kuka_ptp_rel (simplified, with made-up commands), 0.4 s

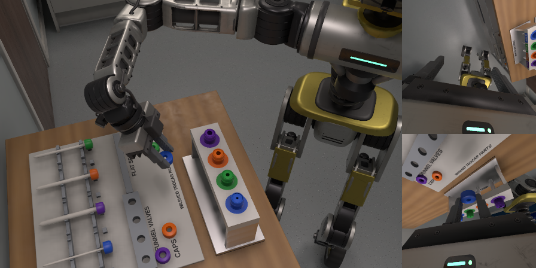R joints 97 78 -95 94 -59 91 -87, 389 -351 161, -11 48 -87, -97 -23 0, 32. L joints 151 40 -109 108 140 -99 64, 307 149 382, 0 0 -100, 0 -100 0, 110. Torso joints 419. Base. Camera 848 -81 910, -57 -23 -79, -37 93 0

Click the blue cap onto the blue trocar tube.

R: PTP_REL {A1 1.43, A2 -5.72, A3 3.35, A4 9.26, A5 -1.25, A6 -8.96, A7 24.41}
R: GRIP(22.4)
